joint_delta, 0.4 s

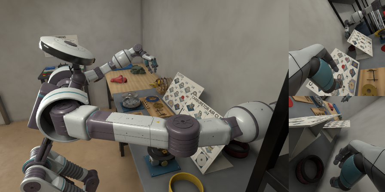R joints 121 42 -90 42 -44 72 78, 970 -394 209, 40 11 -91, 2 99 13, 40, tips 22 27 153, 33 88 155, 9 88 154. L joints 85 65 -29 83 118 -78 -48, 748 446 309, 18 -34 -92, -44 81 -39, 12, tips 22 -35 153, 23 -81 155, 9 -54 92. Torso joints 420. Base. Camera 166 -925 774, 31 85 -43, 94 -34 -1

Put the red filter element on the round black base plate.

R436494514491505464455499t500500500i500500500m500500500 L500500500500500500500501t500500500i500500500m500500500 B500500500
